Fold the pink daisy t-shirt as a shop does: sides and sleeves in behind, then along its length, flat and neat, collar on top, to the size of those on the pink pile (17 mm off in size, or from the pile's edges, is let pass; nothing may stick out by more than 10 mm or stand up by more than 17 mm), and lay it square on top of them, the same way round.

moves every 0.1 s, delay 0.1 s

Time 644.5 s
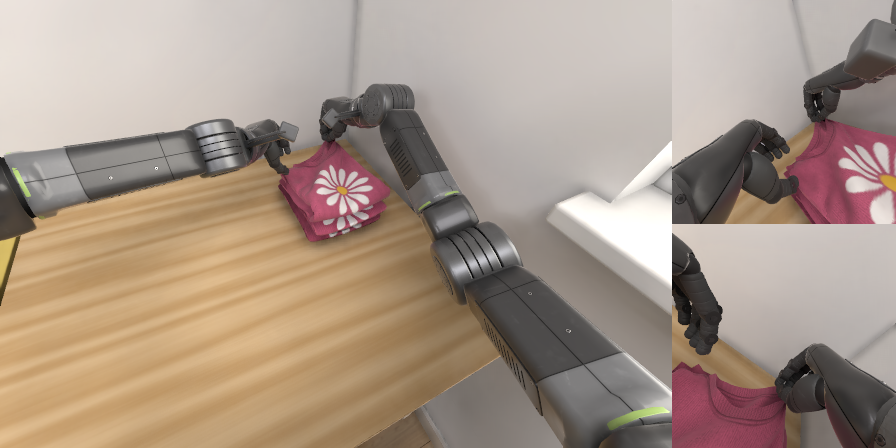C547 R498593408478593528452465580000t515547622i521554625m503554625r487549622l472551609e551581308 L475591382531588535510534406034t515478624i521429626m504429625r488427622l472426609e408544284

R502499498503499502500 L505498506498501497500
R501499498504499503500 L506498506498501496500
R501500498504499504500 L505498506498501496500t500501500r500499500
R501499498504499503500 L506499507497502496500e511498504
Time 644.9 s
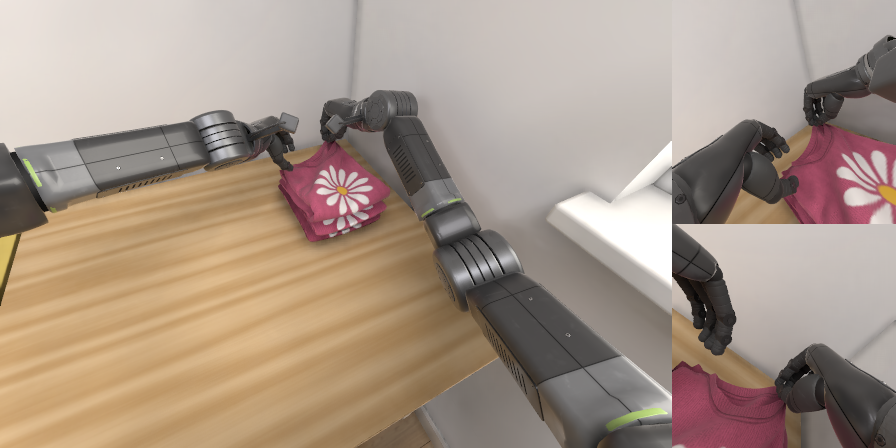C547 R498593408474591531452460578000t515547622i521554625m503554625r487549622l472551609e552583307 L477590384535588533511531405035t515478624i521428626m504428625r488427622l472425609e410544285

R501499498503500503500 L506499508497502496500e513498505
R500499498503500502500 L506499508497502496500e513499505
R500500498502499502500 L505499507497501496500i500499500m500499500l500499500e512502505
R500499499502499501500 L505500507497501496500e512503505
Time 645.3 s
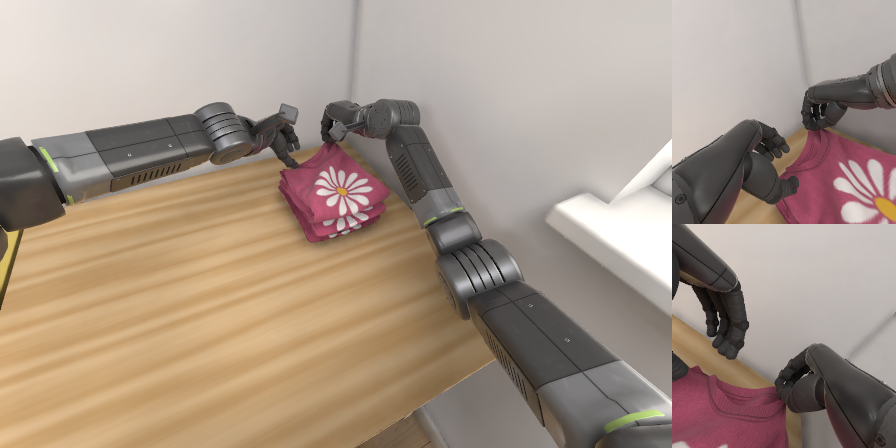C547 R498593408471589535454455576000t515547622i521554625m503554625r487549622l472551609e553587306 L479591387541587528510526404036t515479624i521428626m504428625r488426622l472425609e414543287

R500498499 L505499507497501496500
L505502507496502497500
L504503508496502497500
R500499498 L505507507496502497500
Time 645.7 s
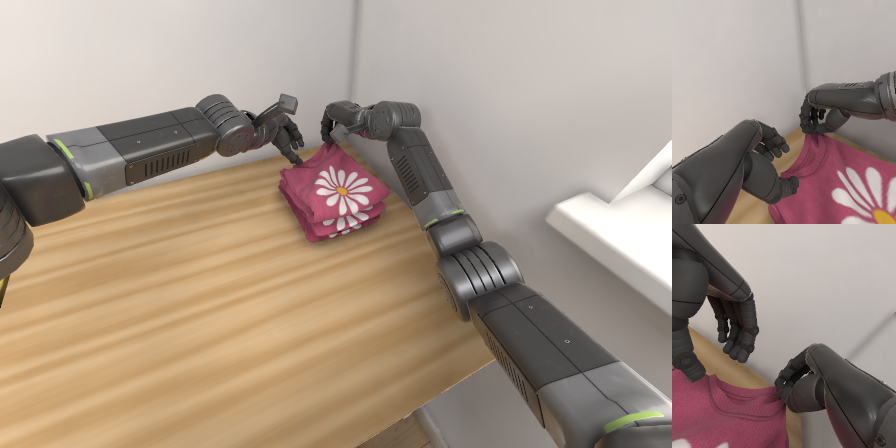C547 R498593408470588536453453575000t515547622i521554625m503554625r487549622l472551609e553587305 L481591391546586522509521403037t515479624i521427626m504427625r488426622l472425609e419544289

L503510505496501498500
L503510503497501498500
R500498498 L501508501
L500508499
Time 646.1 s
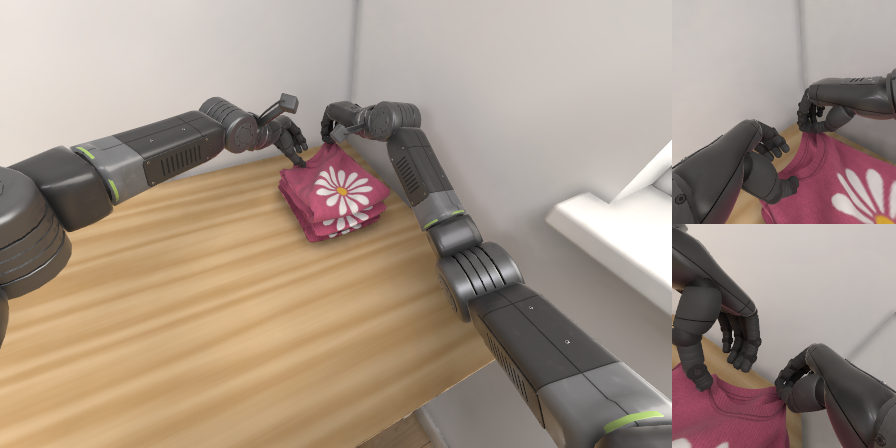C547 R498594408470588536453454575000t515547622i521554625m503554625r487549622l472551609e553588305 L483595393549586517508516402037t515479624i521427626m504427625r488426622l472424609e423549290

L500506499
R499499498 L499506499
L500506498
L500506498
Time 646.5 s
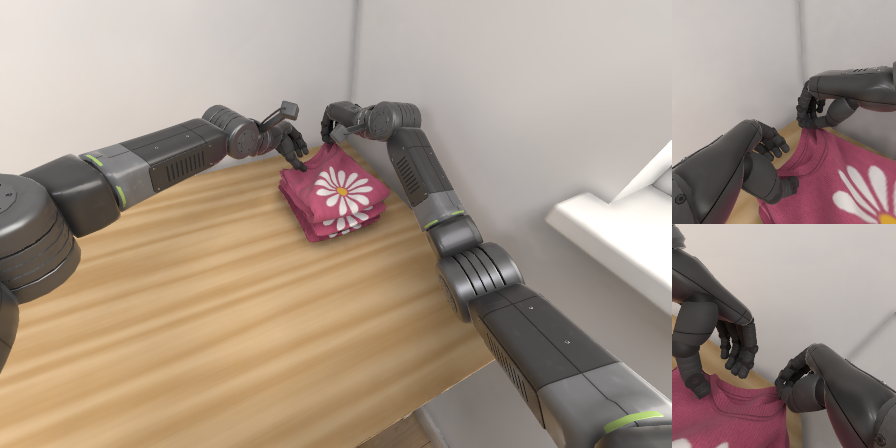C547 R498594407470588536453454575000t515547622i521554625m503554625r487549622l472551609e554588305 L483598393549585517508516402037t515479624i521427626m504427625r488426622l472424609e424552291

L500505498
L500504498
L500503498
hold
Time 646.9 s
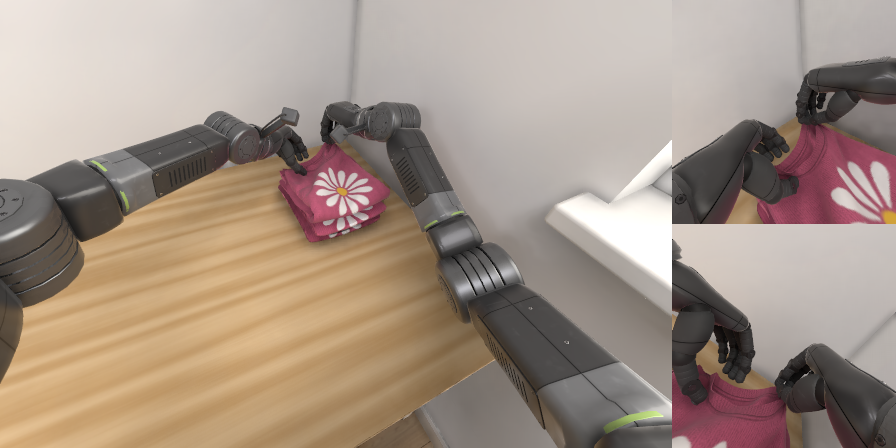C547 R498594407470588536453454575000t515547622i521554625m503554625r487549622l472551609e553588305 L483601393549585517508516402037t515479624i521427626m504427625r488426622l472424609e424553291

R500499498
hold
hold
Lt499501500
R500498499
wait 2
L500499498498499501500t499499500i500502500m500502500r500502500l500502500
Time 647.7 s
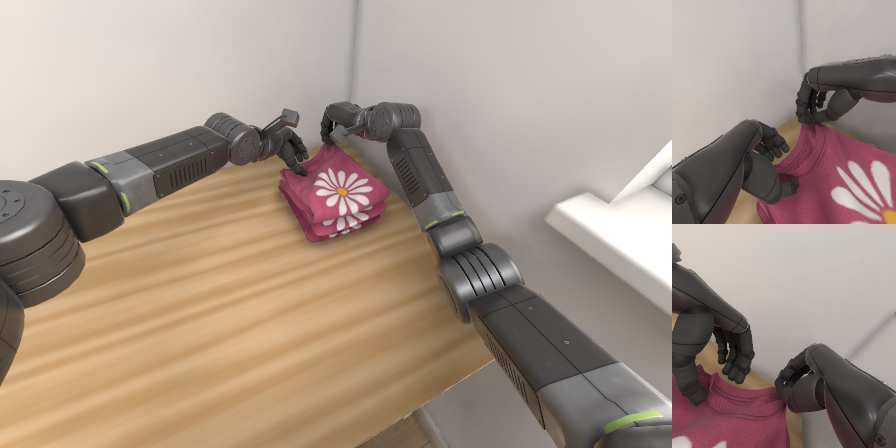C547 R498594407470588536453454575000t515547622i521554625m503554625r487549622l472551609e554588305 L483601393549585517508516402037t515479624i521427626m504427625r488426622l472424609e424554291

R500499498 L500499498497499502500t500496500i500503500m500501500r500506500l500506500
L500499497t500498500m500502500r500503500l500501500
L500499497499500501500t500497500i500502500r500504500l500504500
R500499498 L500499496t500491498i500506499m500504499r500504500l500504500
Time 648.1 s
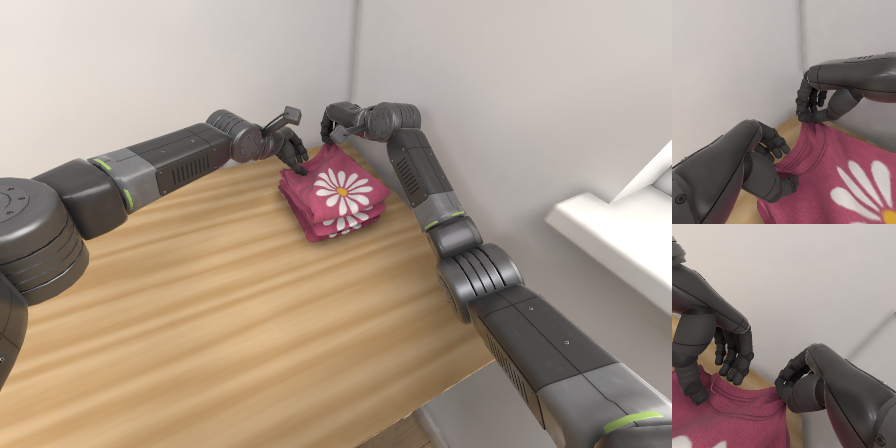C547 R498594407470588536453454575000t515547622i521554625m503554625r487549622l472551609e554588305 L483601393547587515508513401033t516477624i521429626m504428625r488431622l472428610e426553291

Lt499497500i500504500m500505500r500502500l500503500
R500499498 L500499496t500496499i500503499m500502499r500503500l500504500
R500499498 Lt501490497i500506498m500503499r500503500l500504500
L500499496t502481494i500511497m500505498r500504500
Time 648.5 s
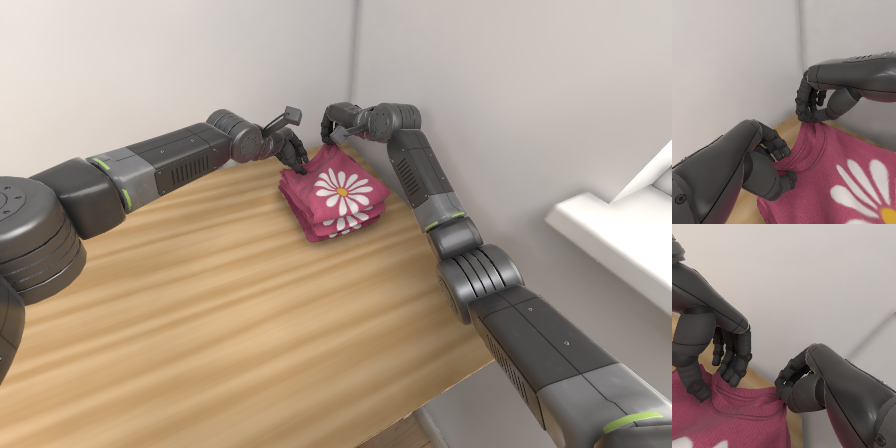C547 R498594407470588536453454575000t515547622i521554625m503554625r487549622l472551609e554588305 L483601392547587515508513401023t515472624i521434625m504433625r488434622l472432610e425553291

R500499498 L500499496e500497500
R500499498 Lr500502500l501502500
R500499497 L500499496t500496499i500503499m500503500r500503500l501503500
Li500504499l500503500
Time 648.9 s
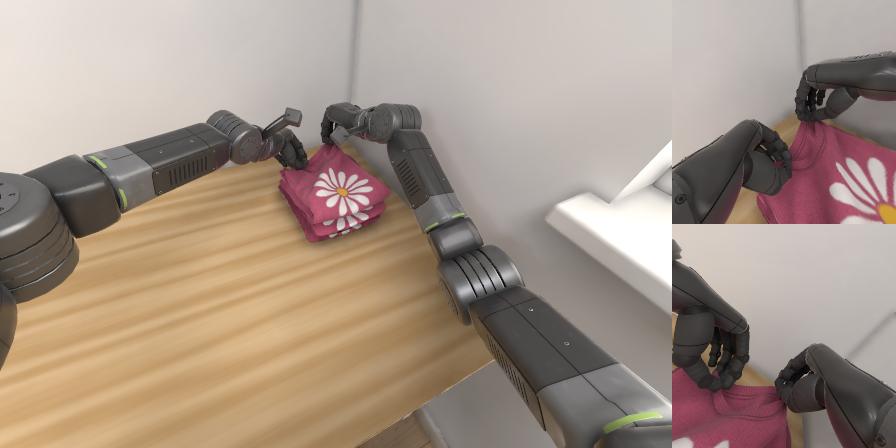C547 R498594407470588536453454575000t515547622i521554625m503554625r487549622l472551609e554589304 L483601391547587515508513401001t517455619i521443623m504437623r488437622l472435610e424551291

L500499496t500496499i499505499m500503500r500503499
Lt500496499i499505499m500503500r500503499l500502500
R500499498 L499499496t500495499r500503500l500503500
L500499496i500506499m500503500r500503500
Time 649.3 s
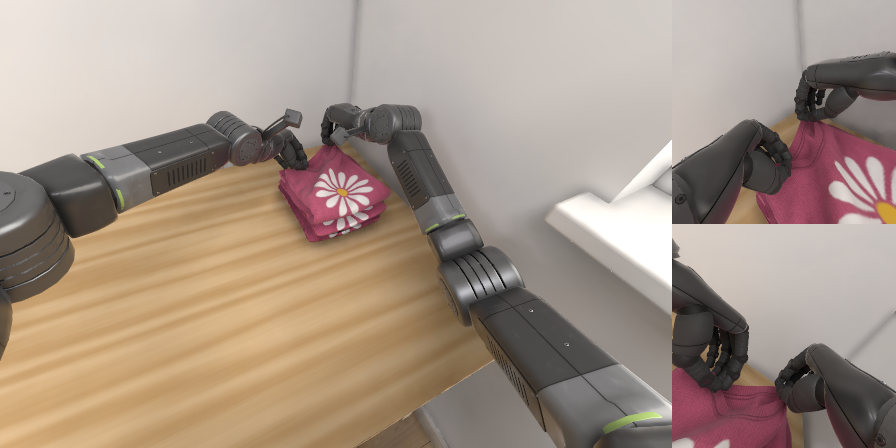C547 R498594406470588536453454575000t515547622i521554625m503554625r487549622l472551609e554589304 L483602390547587515508513401000t516454619i520444623m504440623r488440621l472439610e424551291

L500499496t501494498r500503500l500502500
R499498498 L501499496t501493498i500507498m500503499r500503500l500502500
R500499498 L500499496i500507497m500503499r500503500l500502500
L500500496i500508497l500502500
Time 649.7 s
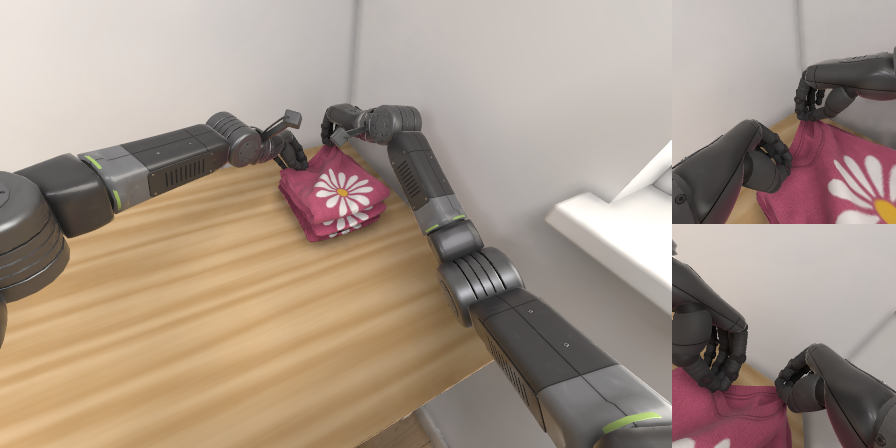C547 R498594406470588536453454575000t515547622i521554625m503554625r487549622l472551609e554589304 L483602390547587515508513401000t516454620i521445624m504442624r488443622l472442610e423550290

R500499498 L500500496t501492497m501503499r500503499l500502500
Lm501503499
Li499508497
Lm500504499
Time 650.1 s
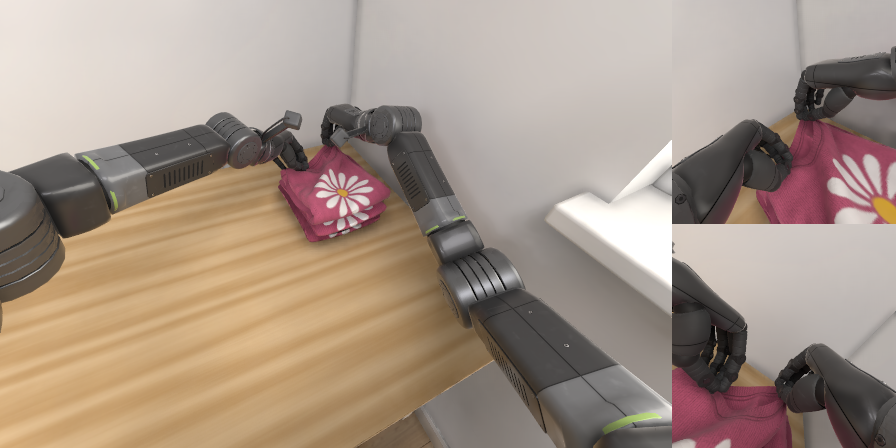C547 R498594406470588536453454575000t515547622i521554625m503554625r487549622l472551609e554590304 L483602389547587515508513401000t516453620i522445624m504442624r488445622l472444610e422550290

Li499509497
Ll500501500
Lt501491497r500502500
Li499509497m500504499
Lt501490496
Li499510496m500505498r500502500l500501500
Lt501489495i499511496l500502500
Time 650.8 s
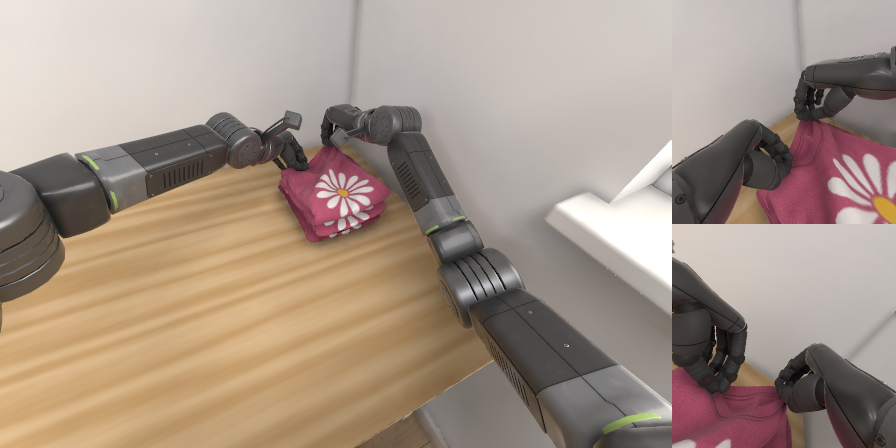C547 R498594406470588536453454575000t515547622i521554625m503554625r487549622l472551609e554590304 L483602389547587515508513401000t516453621i521445625m504443625r488447622l472446610e422550290

L500498499r500502500
L499497499
L499495499501500501500m501505498
L499494499
L499492499r500501500
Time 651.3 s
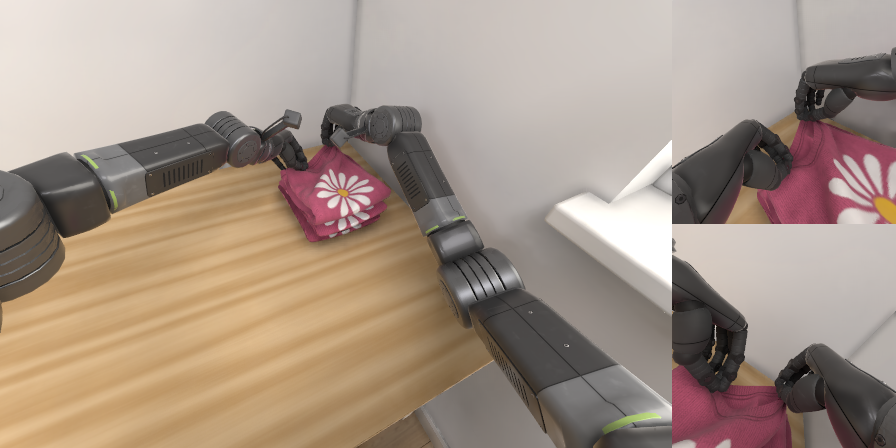C547 R498594406470588536453454575000t515547622i521554625m503554625r487549622l472551609e554590304 L483601389547587515508513401000t516453621i521446625m504443625r487448622l472447610e422550290

L499492500501500501500
L499492500
L499493500501500501500
L499493499501499501500
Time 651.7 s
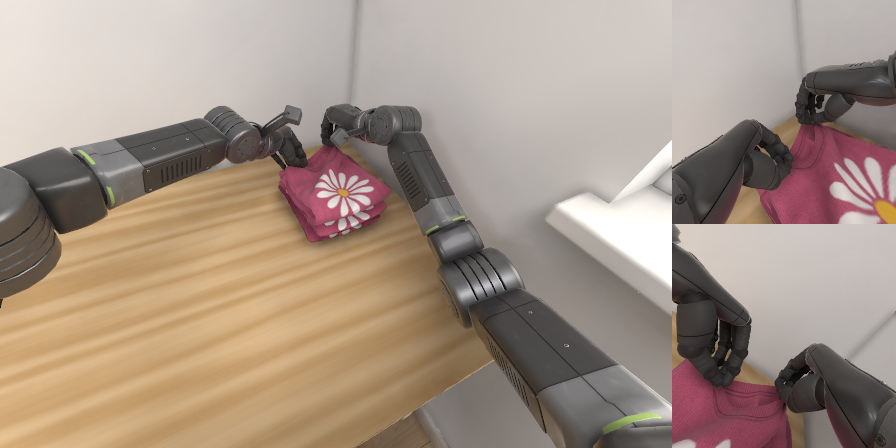C547 R498594406470588536453454575000t515547622i521554625m503554625r487549622l472551609e554590304 L482599390545588516508514401000t516453621i521446625m504443625r487449622l472447610e422548290

L499494499
L500495499
L500497499501500500500
L500497499
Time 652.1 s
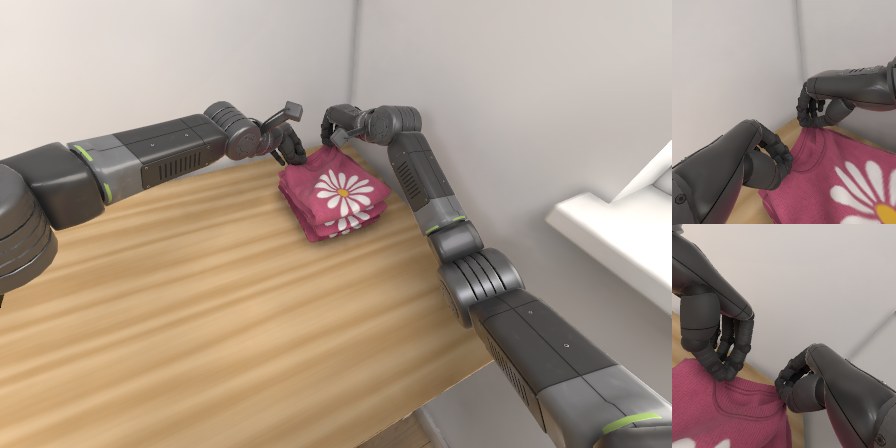C547 R498594406470588536453454575000t515547622i521554625m503554625r487549622l472551609e554590304 L482597390544588517508515402000t516454621i521446625m504443625r488449622l472447610e422547290

hold
hold
hold
L499498499500500501500
L499498500501500501500
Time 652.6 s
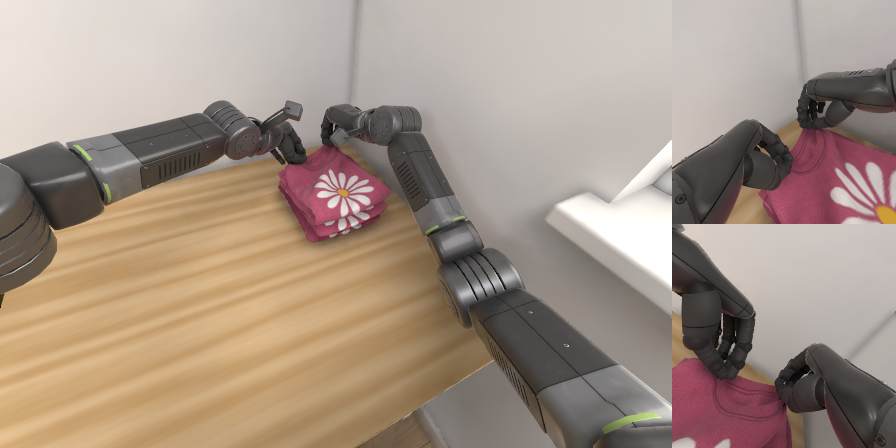C547 R498594406470588536453454575000t515547622i521554625m503554625r487549622l472551609e554590304 L482597390544588518508516402000t516454621i521446625m504443625r488449622l472447610e422547290

L499497500502499502500
L499497500502499502500
L499496501502499502500
L498496501502499502500
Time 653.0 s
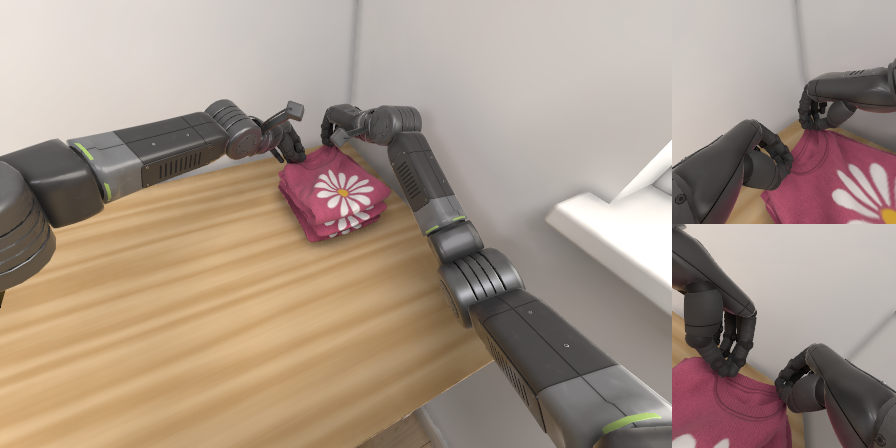C547 R498594406470588536453454575000t515547622i521554625m503554625r487549622l472551609e554590304 L482596391542589520509518402000t516453621i521446625m504443625r488449622l472447610e422546290

L498496502503499503500
L498496501503499503500
L498497501503499503500
L498497501502498502500
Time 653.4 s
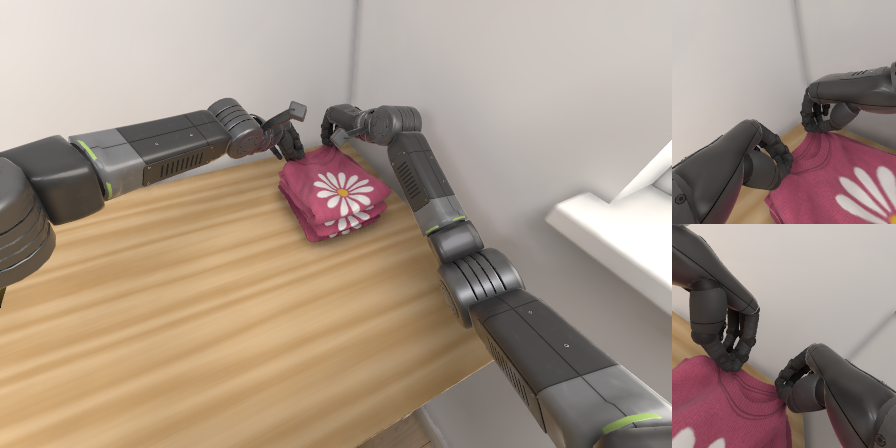C547 R498594406470588536453454575000t515547622i521554625m503554625r487549622l472551609e554590304 L481595392539589523509522403000t516453621i521446625m504443625r488449622l472447610e423545290

L498497502502498502500
L498496502502499503500
L498496501503499503500
L498497501
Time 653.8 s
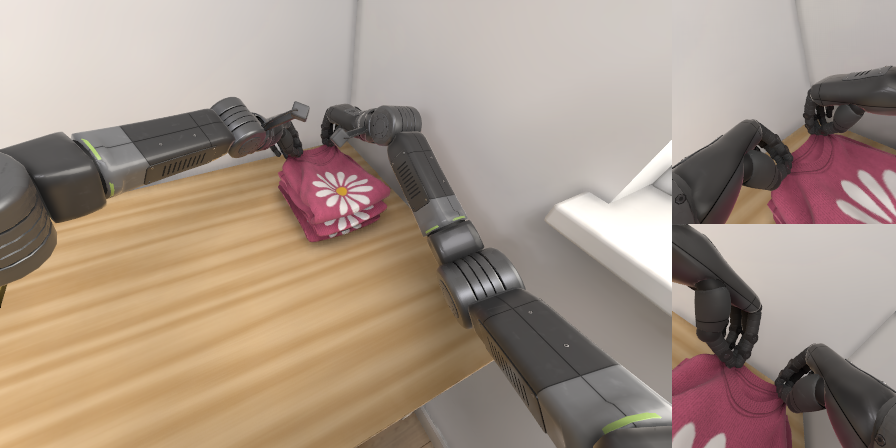C547 R498594406470588536453454575000t515547622i521554625m503554625r487549622l472551609e554590304 L480594394535590527510525404000t516453621i521446625m504443625r488449622l472447610e424544290

L498498500502499501500
L498497500501499501500e504497501
hold
L500497499501500501500
